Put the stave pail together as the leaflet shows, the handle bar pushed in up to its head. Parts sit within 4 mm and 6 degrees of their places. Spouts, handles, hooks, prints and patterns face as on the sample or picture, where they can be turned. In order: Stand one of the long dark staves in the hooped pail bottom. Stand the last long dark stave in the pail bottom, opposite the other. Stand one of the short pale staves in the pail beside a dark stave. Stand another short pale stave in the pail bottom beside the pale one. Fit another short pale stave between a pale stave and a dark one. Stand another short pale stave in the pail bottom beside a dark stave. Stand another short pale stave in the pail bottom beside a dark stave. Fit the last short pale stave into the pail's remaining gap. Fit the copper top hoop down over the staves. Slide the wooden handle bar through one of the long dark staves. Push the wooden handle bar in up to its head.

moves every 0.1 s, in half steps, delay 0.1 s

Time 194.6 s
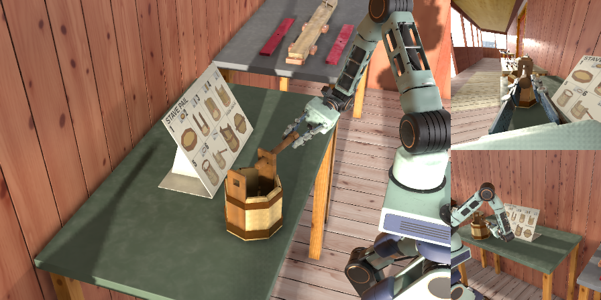C534 R541714575437500423431456557027e607631609

R495494502575502591500
R496494500575502591500
R496492498573500590500
R496492498573500590500
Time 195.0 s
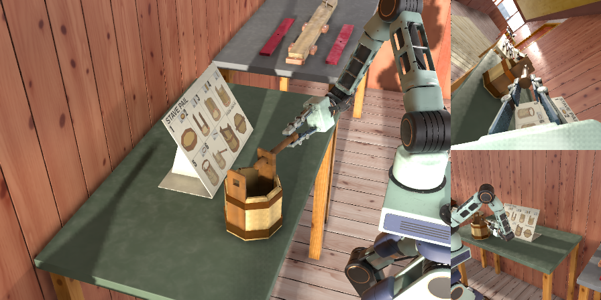C534 R540713575436501423483402514027e615632611

R499492497573500590500
R500492496563500579500
R499498497510500516500
R496504498455500449500
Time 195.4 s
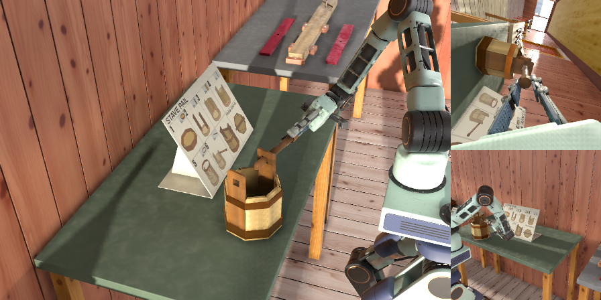C534 R539711575436501423537413468027e622634612

R496506498429500420500
R497506497425500413500
R498506495425500413500
R498504495425500413500
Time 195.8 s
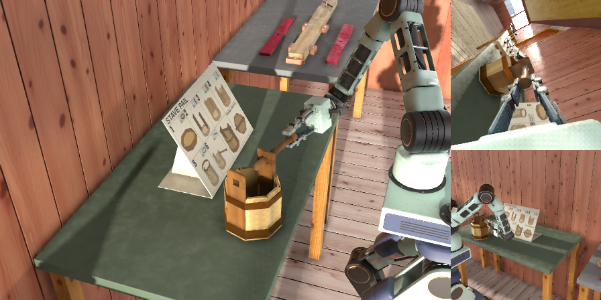C534 R539713575436500423480404517027e615633611

R501504494426500412500
R503504493426500412500
R503502493425500413500e476496494
R503502493424500411500e477496492
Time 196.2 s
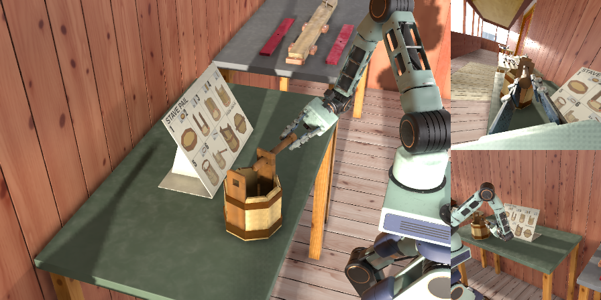C534 R539714573436500423430457558027e608631609

R501500492424500411500e474494488
R501500492435500425500e476494489
R499500497485498484500e492496499
R496500500534498542500
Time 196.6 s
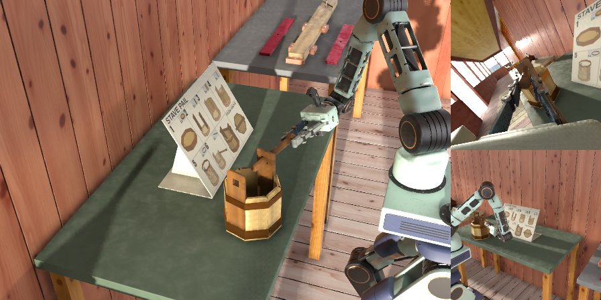C534 R539714572436500423427529561027e603630607

R496500500534500542500
R498500499514500517500
hold
hold
